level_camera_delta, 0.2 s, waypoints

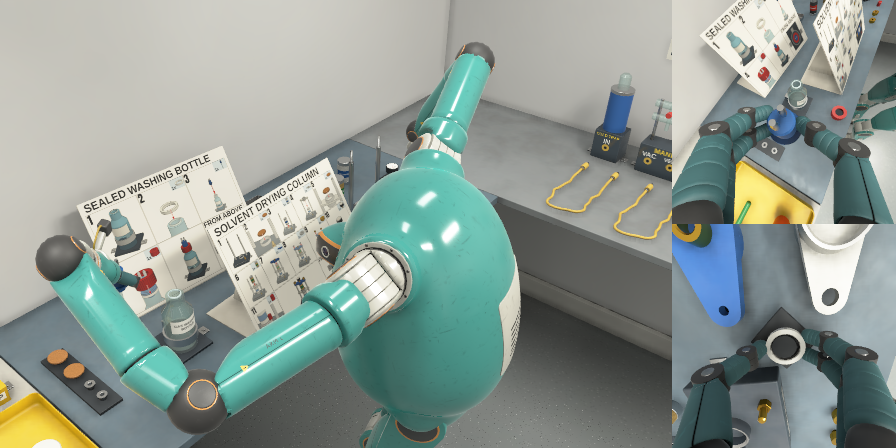R 231 1120 1782, 1 100 1, 71 0 -70, 36, tips 0 -26 145, 12 27 146, -12 26 146. L -402 806 1035, 5 69 72, 95 19 -25, 22, tips 0 20 145, 12 -19 146, -12 -19 146. Base. Camera 1145, 0 56 83, 100 0 0

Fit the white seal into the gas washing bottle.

R500501500500500500484t500509498i500493499m500494499 L500500500500500500485t500490497i500507498m500508498 B500500500
